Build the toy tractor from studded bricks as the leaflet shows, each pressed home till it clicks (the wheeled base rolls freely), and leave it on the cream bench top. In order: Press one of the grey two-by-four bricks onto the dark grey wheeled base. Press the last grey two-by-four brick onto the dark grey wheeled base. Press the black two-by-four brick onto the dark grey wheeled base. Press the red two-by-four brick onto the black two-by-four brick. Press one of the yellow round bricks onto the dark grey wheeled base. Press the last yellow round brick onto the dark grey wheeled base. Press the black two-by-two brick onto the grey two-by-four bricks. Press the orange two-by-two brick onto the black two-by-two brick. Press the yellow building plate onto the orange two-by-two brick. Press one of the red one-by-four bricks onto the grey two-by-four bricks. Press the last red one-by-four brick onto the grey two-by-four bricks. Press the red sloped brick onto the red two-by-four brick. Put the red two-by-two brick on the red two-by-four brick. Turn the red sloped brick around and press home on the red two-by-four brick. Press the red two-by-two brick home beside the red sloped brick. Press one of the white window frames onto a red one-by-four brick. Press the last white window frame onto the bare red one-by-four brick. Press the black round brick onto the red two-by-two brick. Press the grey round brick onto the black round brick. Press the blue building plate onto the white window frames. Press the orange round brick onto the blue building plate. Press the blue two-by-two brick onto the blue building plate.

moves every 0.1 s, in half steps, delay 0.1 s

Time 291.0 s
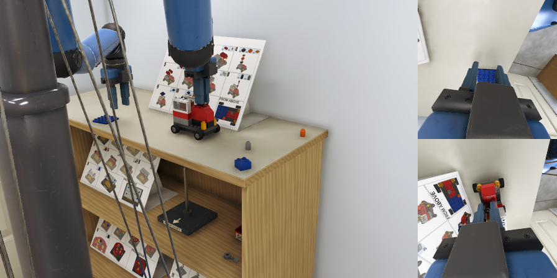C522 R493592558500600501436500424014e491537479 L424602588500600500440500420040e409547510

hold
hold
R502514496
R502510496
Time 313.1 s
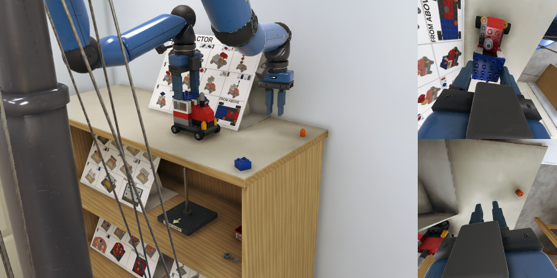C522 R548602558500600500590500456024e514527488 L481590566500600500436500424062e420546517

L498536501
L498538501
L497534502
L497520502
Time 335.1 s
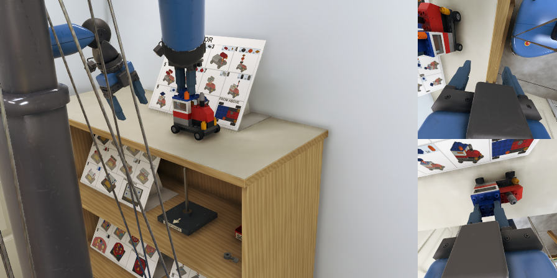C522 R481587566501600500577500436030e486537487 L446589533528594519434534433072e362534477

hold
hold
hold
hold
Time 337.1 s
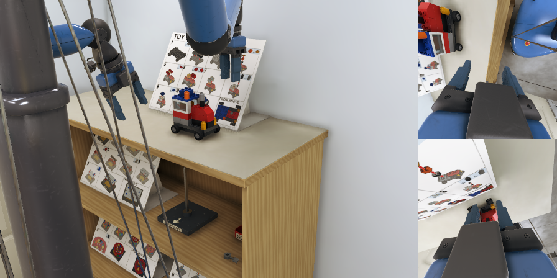C522 R515578569500600500558500418040e500533492 L445589533528594519434534433072e362534477

hold
hold
hold
hold
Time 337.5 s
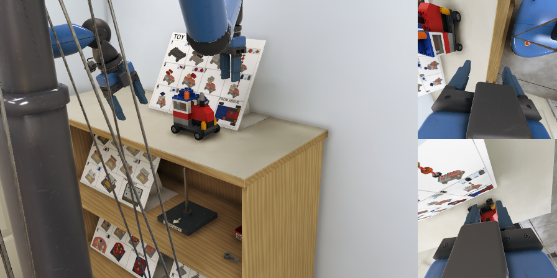C522 R515578569500600500558500418040e500533492 L446589533528594519434534433072e362534477

hold
hold
hold
hold
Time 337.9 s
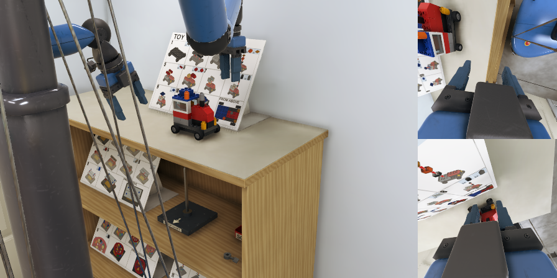C522 R515578569500600500558500418040e500533492 L446589533528594519434534433072e362534477

done
